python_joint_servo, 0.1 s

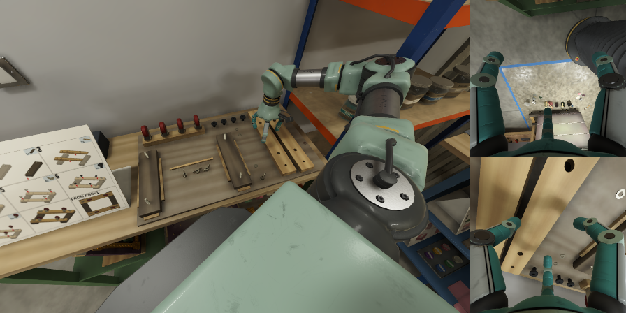R joints 91 81 -106 98 -118 88 107, 393 -519 72, 0 0 -100, 42 91 0, 93, tips 0 -56 147, 47 27 147, -47 27 147. L joints -10 121 12 122 -89 88 -82, 347 395 282, 0 0 -100, 0 -100 0, 142, tips 0 82 147, 71 -41 147, -71 -41 147. Torso joints 430. Base. Head -42 52. Camera 80 -52 598, 45 -41 -79, -68 -74 0
right.servo_j([1.580, 1.412, -1.858, 1.716, -2.058, 1.538, 1.861])
right.gripper.move(0.093)
right.move_thumb(0.000, -0.056, 0.147)
right.move_index(0.047, 0.027, 0.147)
right.move_middle(-0.047, 0.027, 0.147)
left.servo_j([-0.180, 2.117, 0.208, 2.124, -1.556, 1.543, -1.428])
left.gripper.move(0.142)
left.move_thumb(0.000, 0.082, 0.147)
left.move_index(0.071, -0.041, 0.147)
left.move_middle(-0.071, -0.041, 0.147)
torso.move(0.430)
base.move(0.000, 0.000, 0.000)
head.move(-0.741, 0.908)

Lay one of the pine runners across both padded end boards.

right.servo_j([1.580, 1.411, -1.857, 1.716, -2.060, 1.540, 1.865])
right.gripper.move(0.096)
right.move_index(0.049, 0.028, 0.147)
right.move_middle(-0.049, 0.028, 0.147)
